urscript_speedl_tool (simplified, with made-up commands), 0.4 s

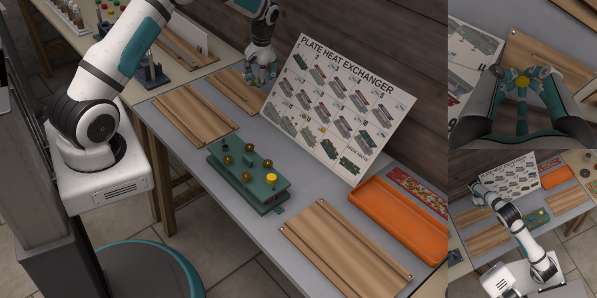R 132 793 1118, 0 100 0, -14 0 99, 21, tips 0 -19 146, 18 -6 146, 11 15 146, -11 15 147, -18 -6 146. Base. Camera 886, 1 71 70, 100 -2 0

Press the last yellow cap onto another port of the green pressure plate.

speedl(in_tool([0.083, -0.159, -0.068, 0.01, -0.01, -0.12]), a=5)
rq_move(244)
set_thumb([0.000, 0.000, 0.000])
set_index([0.000, 0.000, 0.000])
set_middle([0.000, 0.000, 0.000])
set_ring([0.000, 0.000, 0.000])
set_little([0.000, 0.000, 0.000])
set_base([0.000, 0.000, 0.000])
